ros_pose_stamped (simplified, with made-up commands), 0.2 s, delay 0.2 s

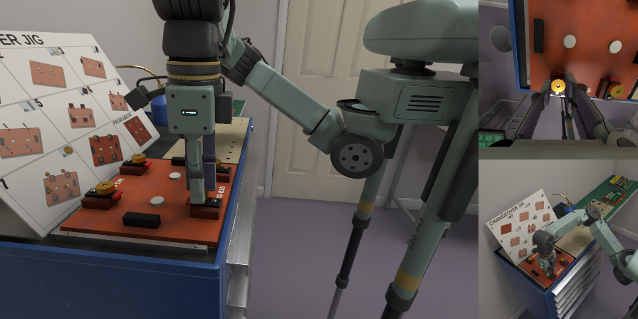R 539 271 66, 0 0 -100, 11 -99 0, 23. Base. Camera 448 582 260, 9 -90 -43, -99 -11 3
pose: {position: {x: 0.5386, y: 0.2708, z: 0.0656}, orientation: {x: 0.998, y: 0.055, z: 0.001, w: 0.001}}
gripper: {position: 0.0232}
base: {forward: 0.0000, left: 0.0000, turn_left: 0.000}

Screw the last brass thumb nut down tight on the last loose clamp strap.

pose: {position: {x: 0.5386, y: 0.2707, z: 0.0655}, orientation: {x: 0.912, y: -0.411, z: 0.001, w: 0.001}}
gripper: {position: 0.0142}
base: {forward: 0.0001, left: -0.0001, turn_left: 0.000}
